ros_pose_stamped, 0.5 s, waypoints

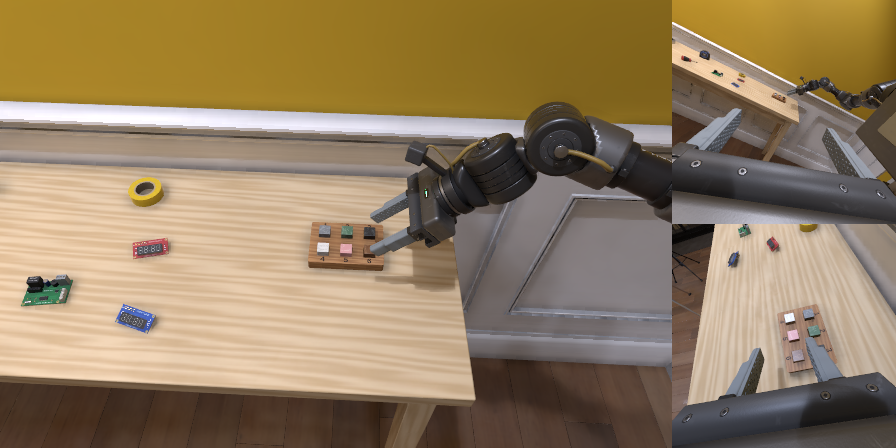R 393 -703 96, 72 0 -69, -1 -100 0, 57. L 451 115 268, 5 -100 -7, -97 -7 22, 110. Camera 444 -229 672, 3 -64 -76, -100 -5 1
right_pose: {position: {x: 0.3933, y: -0.7026, z: 0.0958}, orientation: {x: 0.920, y: -0.003, z: 0.391, w: 0.001}}
right_gripper: {position: 0.0571}
left_pose: {position: {x: 0.4508, y: 0.1147, z: 0.2684}, orientation: {x: 0.583, y: -0.441, z: 0.439, w: 0.522}}
left_gripper: {position: 0.1100}

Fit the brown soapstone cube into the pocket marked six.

right_pose: {position: {x: 0.3445, y: -0.6334, z: 0.1606}, orientation: {x: 0.920, y: -0.007, z: 0.392, w: 0.005}}
right_gripper: {position: 0.1097}
left_pose: {position: {x: 0.4507, y: 0.1153, z: 0.2682}, orientation: {x: 0.583, y: -0.441, z: 0.439, w: 0.522}}
